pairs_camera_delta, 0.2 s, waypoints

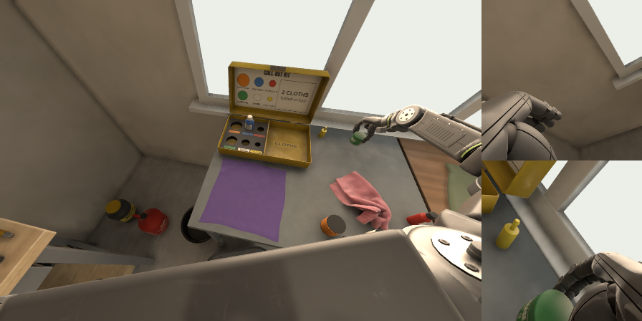R 513 -110 692, 0 55 83, -15 -82 55, 43, tips 13 6 105, 20 61 106, 5 61 105, -8 34 51, -17 33 45. L -408 -204 172, 0 56 83, 15 82 -55, 81, tips 13 10 103, 18 -89 104, 3 -90 105, -11 -90 102, -24 -88 86. Base. Head -9 56. Camera 595, 0 -55 -83

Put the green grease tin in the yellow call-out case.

R: position x=-56 y=-14 z=-17 rotation rx=-0.1 ry=-0.6 rz=-0.8 grip=-14 thumb thumb_x=+2 thumb_y=+24 thumb_z=-3 index index_x=-2 index_y=-14 index_z=-3 middle middle_x=+0 middle_y=-10 middle_z=-3 ring ring_x=+0 ring_y=+0 ring_z=-2 little little_x=+0 little_y=+0 little_z=-2 | L: position x=+0 y=+0 z=+0 | base forward=+0 left=+0 turn_left=+0.0
